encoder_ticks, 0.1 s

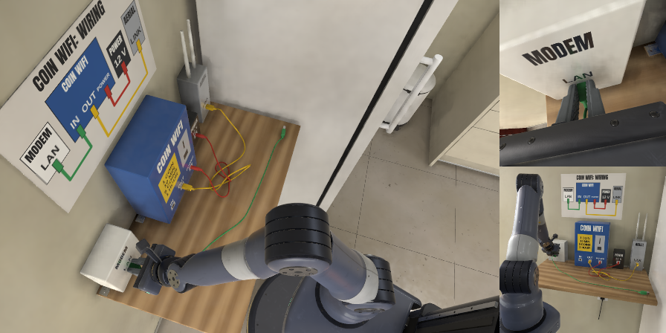R joints -30 39 100 61 -12 130, 570 251 59, 72 20 -67, 26 -96 -1, 14. Torso joints 524. Camera 232 288 988, 23 -43 -87, -84 -53 4
1703,2491,3184,2739,1909,3532,14,524

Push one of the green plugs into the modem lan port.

1703,2493,3185,2728,1907,3543,29,524
